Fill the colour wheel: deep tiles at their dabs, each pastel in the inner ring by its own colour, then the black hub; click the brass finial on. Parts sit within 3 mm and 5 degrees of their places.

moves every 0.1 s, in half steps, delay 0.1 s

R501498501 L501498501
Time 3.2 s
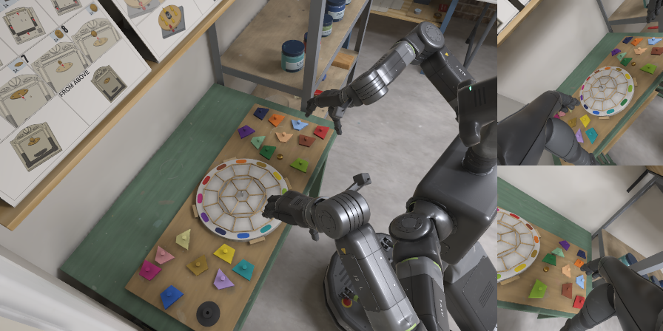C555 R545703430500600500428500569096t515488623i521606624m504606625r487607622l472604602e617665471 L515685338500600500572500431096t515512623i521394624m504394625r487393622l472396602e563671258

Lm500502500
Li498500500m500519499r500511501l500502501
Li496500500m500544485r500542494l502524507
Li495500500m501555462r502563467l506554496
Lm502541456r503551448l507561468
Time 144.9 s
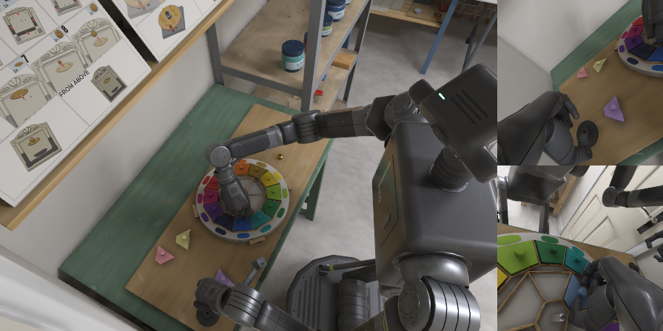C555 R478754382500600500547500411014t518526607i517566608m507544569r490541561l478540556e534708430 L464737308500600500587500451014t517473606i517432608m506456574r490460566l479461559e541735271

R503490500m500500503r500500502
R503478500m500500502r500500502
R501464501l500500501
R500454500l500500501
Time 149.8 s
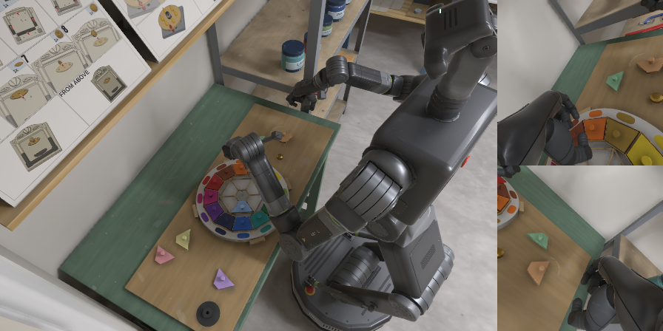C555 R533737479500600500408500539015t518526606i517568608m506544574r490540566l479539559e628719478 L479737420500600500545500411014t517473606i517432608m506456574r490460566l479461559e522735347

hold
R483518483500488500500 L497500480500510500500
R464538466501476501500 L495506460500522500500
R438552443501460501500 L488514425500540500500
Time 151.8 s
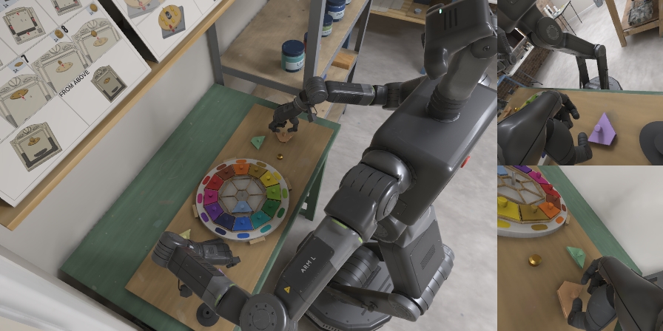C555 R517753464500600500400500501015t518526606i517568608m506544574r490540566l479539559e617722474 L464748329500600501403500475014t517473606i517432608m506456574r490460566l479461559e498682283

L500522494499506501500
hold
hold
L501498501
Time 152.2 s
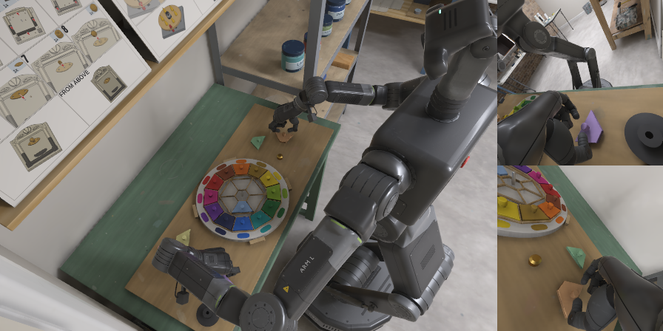C555 R517753464500600500400500501015t518526606i517568608m506544574r490540566l479539559e617722474 L464753326500600500402500481014t517473606i517432608m506456574r490460566l479461559e498685284

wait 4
L503498503
hold
hold
hold
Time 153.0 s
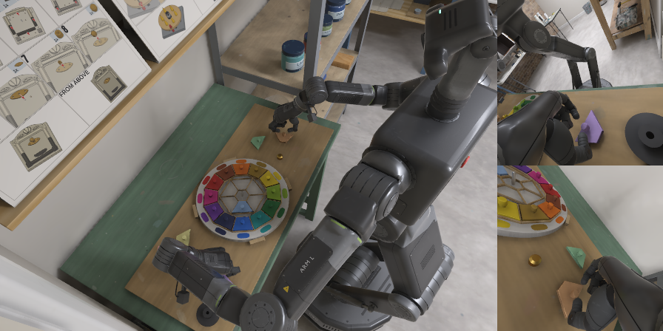C555 R517753464500600500400500501015t518526606i517568608m506544574r490540566l479539559e617722474 L464753327500600500402500481014t517473606i517432608m506456574r490460566l479461559e498685284

L504504501
L506512503
L506520503
L503520503
L501516501
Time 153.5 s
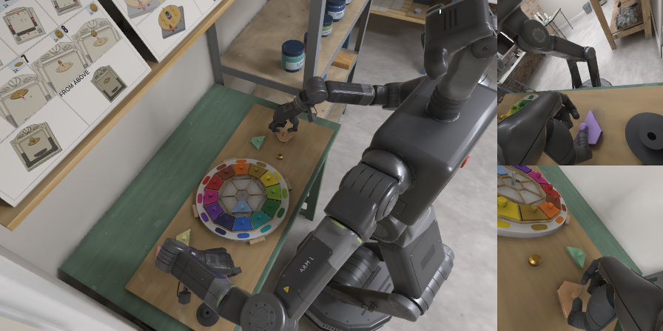C555 R517753464500600500400500501015t518526606i517568608m506544574r490540566l479539559e617722474 L464756327500600500402500481014t517473606i517432608m506456574r490460566l479461559e499686285

L501512501
hold
hold
hold
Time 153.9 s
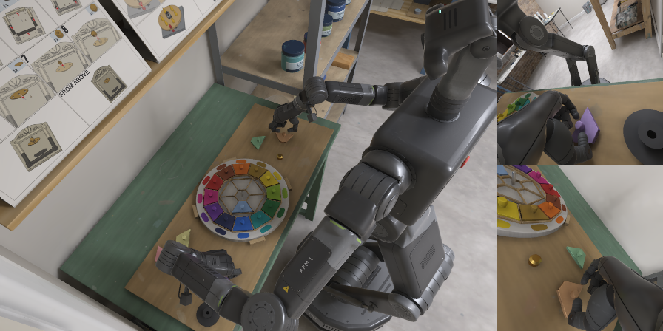C555 R517753464500600500400500501015t518526606i517568608m506544574r490540566l479539559e617722474 L464759327500600500402500481014t517473606i517432608m506456574r490460566l479461559e499688285

Lt500497500i500503500
Lt500495500i501505500
Li501505500
Li501505500
Li500505500
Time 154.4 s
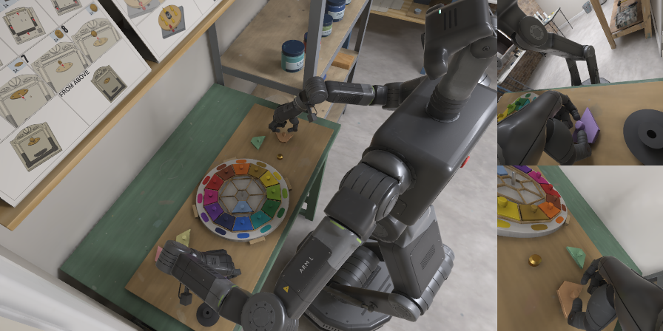C555 R517753464500600500400500501015t518526606i517568608m506544574r490540566l479539559e617722474 L464759327500600500402500481008t517470606i518436608m506456574r490460566l479461559e499688285

Lt500499500i500505500
Lt500498500i500505500
Lt500497500i501505500
Lt500500499i500501499
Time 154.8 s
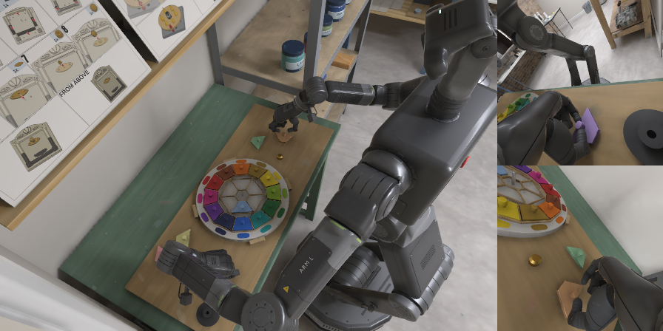C555 R517753464500600500400500501015t518526606i517568608m506544574r490540566l479539559e617722474 L464758327500600500402500481004t517468607i518442609m506456574r490460566l479461559e499688285

Lt501498498i501503497m500500499r500500499l500500499
Lt501496497i501505496m500500497r500500497l500500497
Lt501494497l501500497
L501496501t500495498i501506498m500500497r500500497
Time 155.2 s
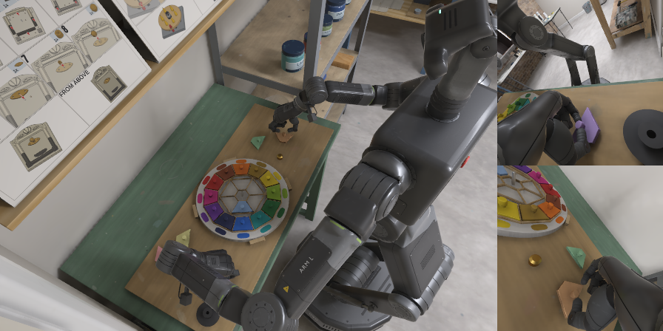C555 R517753464500600500400500501015t518526606i517568608m506544574r490540566l479539559e617722474 L464759327500600500402500481002t518466605i519442607m506456572r490460564l479461557e499688285

L501486501m500500497r500500497l501499498
L501472501500498500500m500500497l501500498
L503452509500488500500m500500497r500500497l500500498
L504438518500476500500i501506497m500500497r500500497l500500498
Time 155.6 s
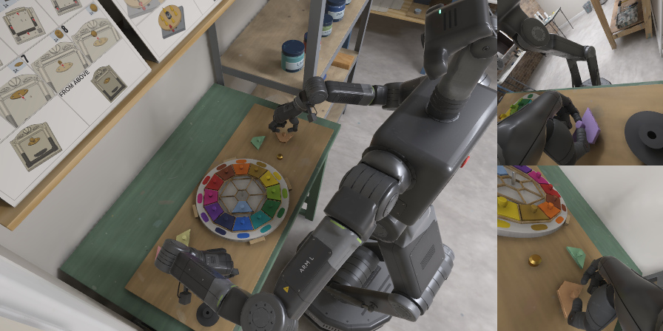C555 R517753464500600500400500501015t518526606i517568608m506544574r490540566l479539559e617722474 L464755327500600500402500480002t518466606i519443608m506456569r491460561l480461555e499687285

L503438534500456500500
L502448548500436500500m500500497r499499497l500499498
L502468557501422499500
L504486558501418499500
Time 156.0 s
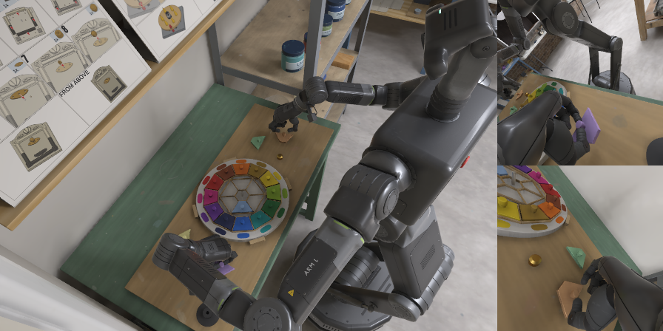C555 R517753464500600500400500501015t518526606i517568608m506544574r490540566l479539559e617722474 L465744334500600500414499449002t518466606i519442608m506456565r490459558l479460552e500682281

L504496561501416499500m500499498r500499499l500499499e543536483
R501498501 L502498562500416500500e543532483
L502498562501418501500e544530485
L504498561501418501500r500499499l500499499
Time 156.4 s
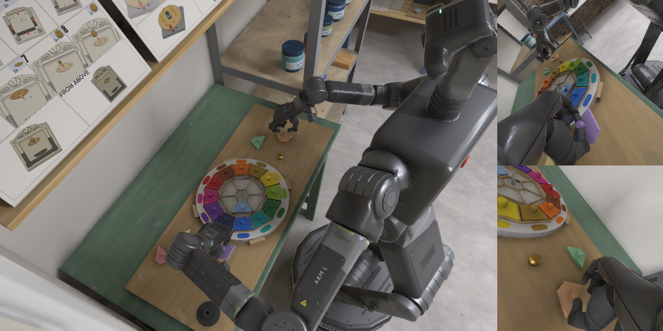C555 R517753464500600500400500501015t518526606i517568608m506544574r490540566l479539559e617722474 L465744346501600500456500410002t518466606i519442608m506455563r490458557l478459551e508688278

L504498561500416503500
L504498564499414501500
L504498564500416500500
L504500564501418501500e508526509
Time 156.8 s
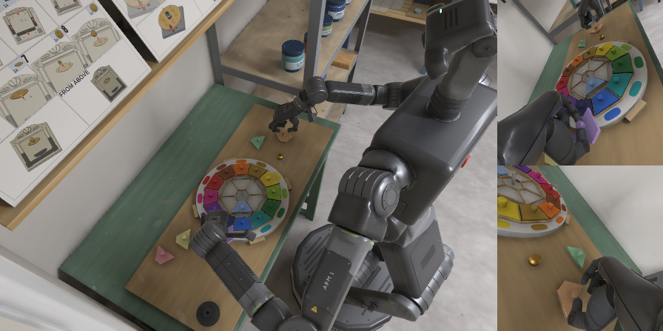C555 R517753464500600500400500501015t518526606i517568608m506544574r490540566l479539559e617722474 L465743358500600499512499401002t518466606i519442608m506455563r490458556l478458550e515692276

L502500562501416501500e504546524
L502498562500416503500e501570544
L502498562500416503500e498588566
L502498565501416501500e495600589
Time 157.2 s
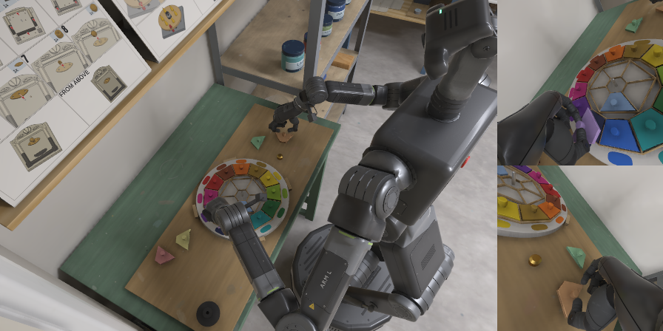C555 R517753464500600500400500501015t518526606i517568608m506544574r490540566l479539559e617722474 L466744370501600499563499422002t518466606i519442608m506455563r490458556l478458550e516700280

L501498564501416501500e492600612
L501498561500416500500
L502504557500424500500
L504514550499434501500
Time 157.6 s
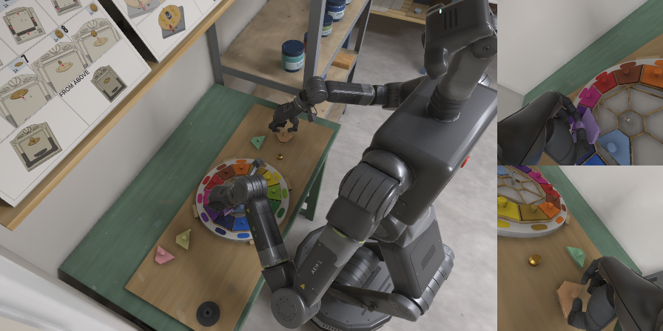C555 R517753464500600500400500501015t518526606i517568608m506544574r490540566l479539559e617722474 L466744382501600501595500469002t518466606i519442608m506455563r490458556l478458550e514719300

L504524535499452501500
L503530523499470501500
L501530510499486499500
L503522503
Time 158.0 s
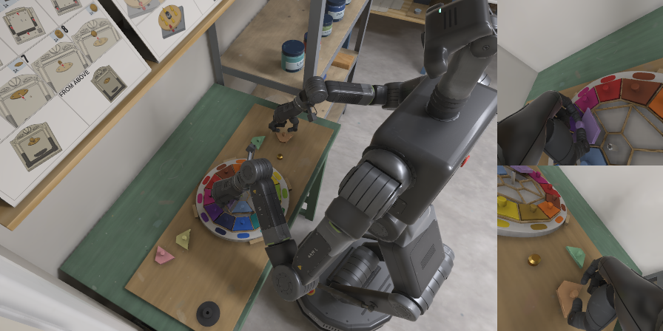C555 R517753464500600500400500501015t518526606i517568608m506544574r490540566l479539559e617722474 L466749388500600500600500498002t518466606i519442608m506455563r490458556l478458550e516729318

L500512500
L501504499
hold
hold
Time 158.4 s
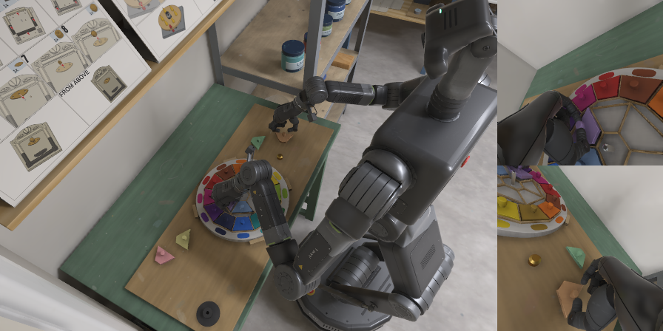C555 R517753464500600500400500501015t518526606i517568608m506544574r490540566l479539559e617722474 L466751389501600500600499499002t518466606i519442608m506455563r490458556l478458550e517730318

hold
R501506501 L501498499
R500514500 L503498497500498503500
R501522499 L503500497
R501522499 L501502499500500500500
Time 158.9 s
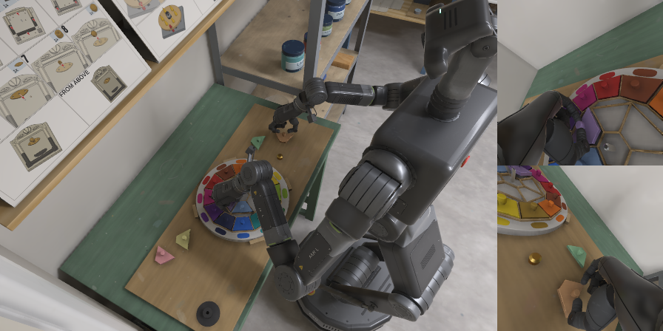C555 R517755464500600500400500501015t518526606i517568608m506544574r490540566l479539559e617722473 L466751388500600500600500499002t518466606i519442608m506455563r490458556l478458550e517730318

R503518500 L500508500
R501512499 L500510500
R500506500 L503510500
L503506500
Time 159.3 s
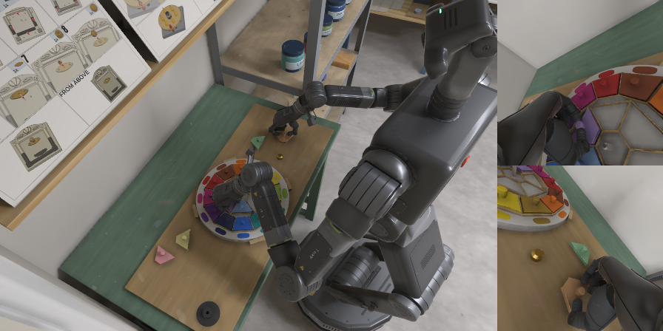C555 R517758464500600500400500501015t518526606i517568608m506544574r490540566l479539559e618723472 L466753388500600500600500499002t518466606i519442608m506455563r490458556l478458550e518730318

L501504501
hold
hold
hold
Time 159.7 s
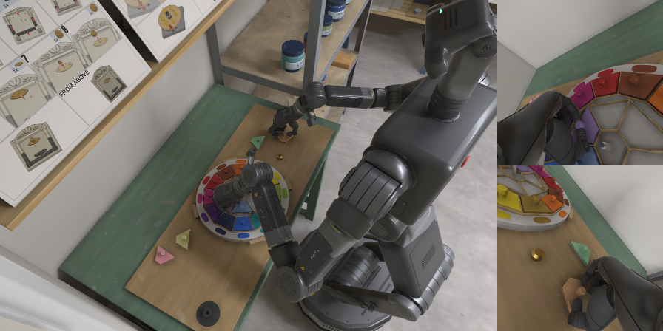C555 R517759464500600500400500501015t518526606i517568608m506544574r490540566l479539559e618723472 L466754388500600500600500499002t518466606i519443608m506455563r490458556l478458550e518730317

Rt500505500i501495500 Lt500498499i500504498
Lt501500500i500501500
Ri500495500 Lt500501500i500499500
Ri500495500 Lt500502500i500498500
Rt500501500i500495500 L500498500t500503500i500498500
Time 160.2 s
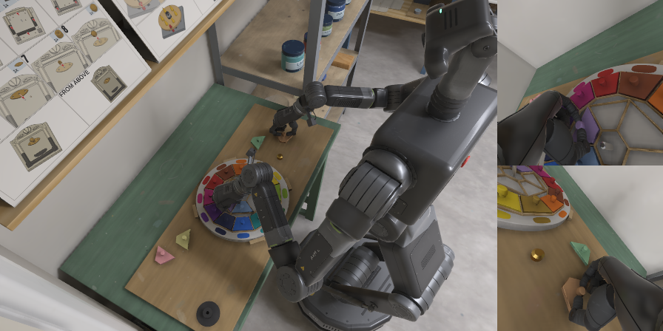C555 R517759464500600500400500501008t518531606i518563608m506544574r490540566l479539559e617723472 L466754388500600500600500499004t518467606i518441608m506455563r490458556l478458550e518730317

Rt500502500i501495500 Lt500503500i500497500
Rt500503500i501494500 Lt499508501i499492499m500501504r500500503l500501503
Rt500504500i500497500 Lt499505500m500501506r500501504
Rt500500499i500498498 Li499495500m500500507r500503504l501502506
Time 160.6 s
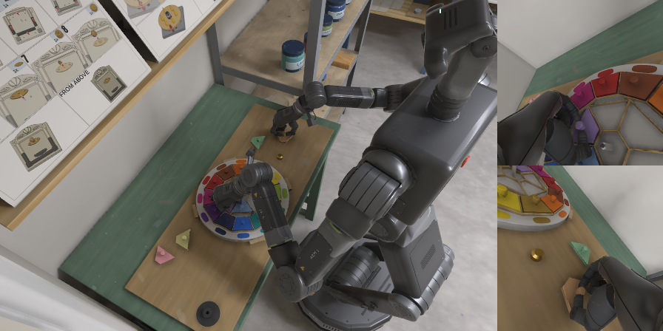C555 R517759464500600500400500501003t518533607i519558609m506544574r490540566l479539559e617723472 L466754388500600500600500499012t517473607i518435608m506456565r490458558l478459552e518730317

Rt501503498i501496497m500500498r500500498l500501498 Lt500499500m500500506r500501505l500501503
Rt501505497i502494496m500500497r500500497l501500497 Lt500499500m500500505l501502503
Ri501495497m500500497l501501497 Lr500500504l501501503
R503492500t500506498i501493497m500500497r500500497l501501498 L503492500m500500502r500500502
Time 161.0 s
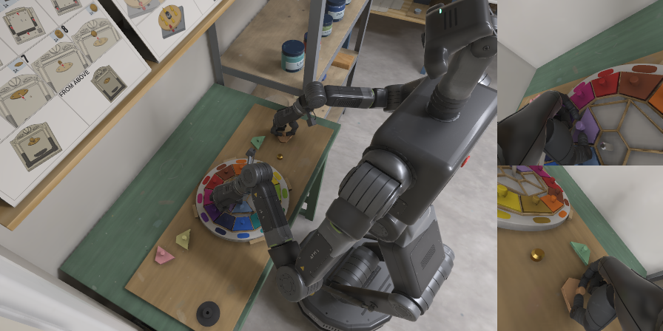C555 R517759464500600500400500501002t518533606i519557608m506544572r490540563l479539557e617723472 L466754388500600500600500499014t517474606i517432608m506456573r490459563l478461557e518730317

R503480500m500500497r500500497l501500498 L503480500r500500502
R496462493m500500497l500500498 L503466500m500500501l500500501
R486444480500498500500m500500497r500500497l500500498 L500454500r500500501l500500501
R468438456500494500500 L494458494500506500500
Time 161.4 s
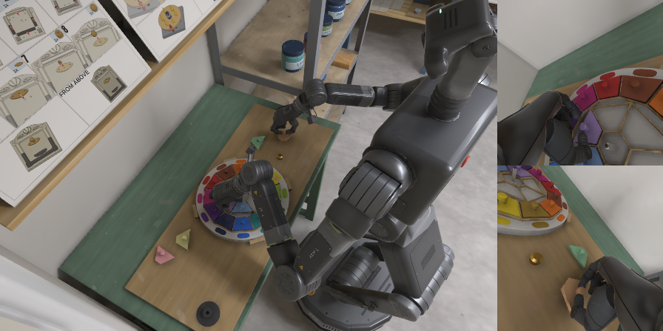C555 R517755464500600500400500501002t518533606i519557608m506544568r490540561l479540555e617723473 L466751388500600500600500499014t517474606i517432608m506456574r490459565l479461559e517730318

R448440430500490500500t501506497m500500497r500501497l500501498 L485474487500516500500
R434458410500488500500 L466494471500536500500e479464436
R426478399500488500500m500500497l500501498 L445500453500558500500
R424494398500488500500m500501498r499501499 L430500437499574499500
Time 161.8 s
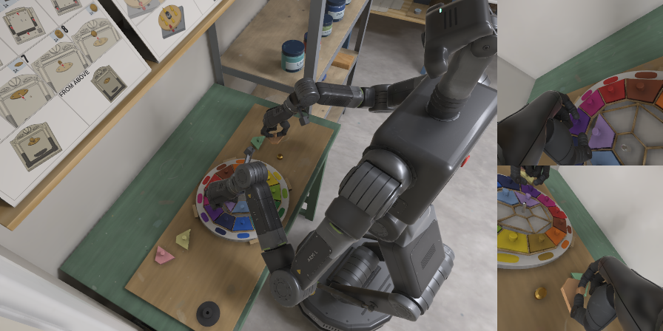C555 R506744449500600500400500495002t518534606i519557608m506544565r491541557l479541552e604721470 L462746384500600500598500483014t517473606i517432608m506456574r490460566l479461559e514726313

R424498395500488500500 L423498430500584500500
R429498402500488500500 L423496433501584499500
R433496406500488500500r500501499l500501499e423470458 L426494439503580500500
R436498412500488503500e425450481 L428496441503576500500e465420464
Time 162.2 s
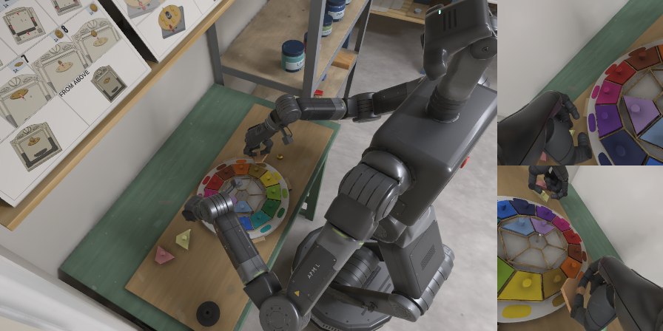C555 R490744429501600500401501486002t518534606i519557608m506545563r490541557l478541551e586719459 L447746371501600499575498433014t517473606i517432608m506456574r490460566l479461559e508708292

R440506419500490503500e428438492 L431502444501570501500e469450491
R448518430499492501500e436440490 L440510450501562501500
R462526450499494501500e453458487 L458520466501544501500
R478530469499496501500e470474490 L476528479501528501500
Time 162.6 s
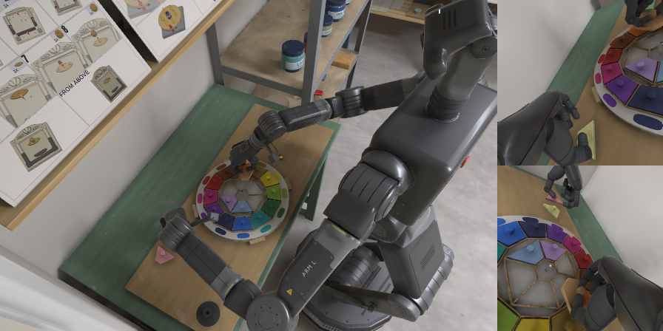C555 R480746414501600501402501480002t518534606i519557608m506545563r490542556l478542551e572708456 L435747362500600499542499409014t517473606i517432608m506456574r490460566l479461559e501696289

R493528487e486486497 L492528491501514501500
R501518499e494492500 L500518497
R504508501e499496501
R504502501
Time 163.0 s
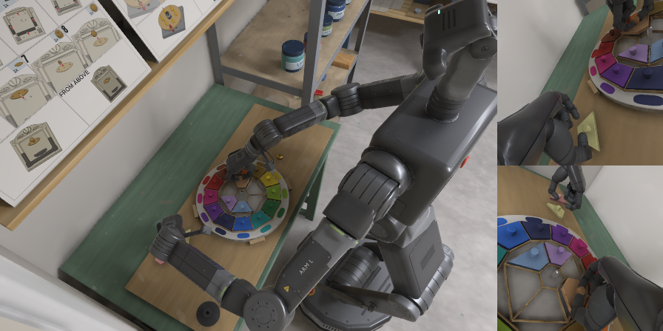C555 R476751410500600500402500478002t518534606i519557608m506545563r490542556l478542551e568705455 L431753359500600501529501404014t517473606i517432608m506456574r490460566l479461559e499699292

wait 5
L503498500
hold
hold
R503498500500506500500 L501504501
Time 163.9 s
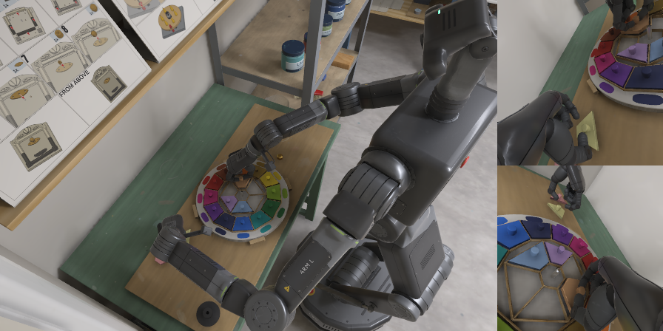C555 R476752410500600500402500478002t518534606i519557608m506545563r490542556l478542551e569705456 L431753359500600500529500404014t517473606i517432608m506456574r490460566l479461559e500699292

R504502499500510500500e496494499 L501512501
R504506499500510500500e494490503 L501520501
R503510500e493488504 L501522501
R501508501e494490503 L501518501
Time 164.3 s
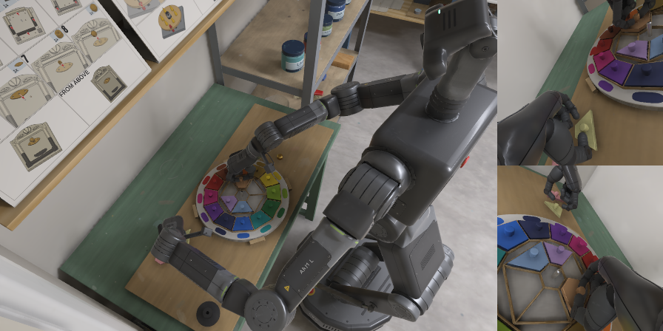C555 R477753410500600500401500483002t518534606i519557608m506545563r490542556l478542551e568704456 L431755359500600500529500404014t517473606i517432608m506456574r490460566l479461559e500700293

R501506501e496490501 L503508500
Re497494500 L503502500
L503500500
hold
